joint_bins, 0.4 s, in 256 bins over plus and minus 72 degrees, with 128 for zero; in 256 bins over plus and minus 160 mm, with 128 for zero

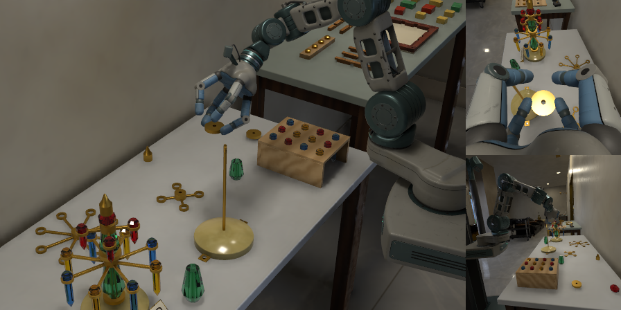R joints 27 -11 18 109 -66 26 92, 610 99 304, 26 78 -57, 56 -60 -58, 59, tips 0 -36 155, 32 0 155, 0 42 157, -41 0 157. Torso joints 580. Base. Camera 25 1483 1142, 30 -79 -53, -93 -37 2

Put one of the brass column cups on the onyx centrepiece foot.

125 125 119 129 122 132 135 69 128 128 128 128 128 128 128 128 128 128 128 128 128 128 128 128
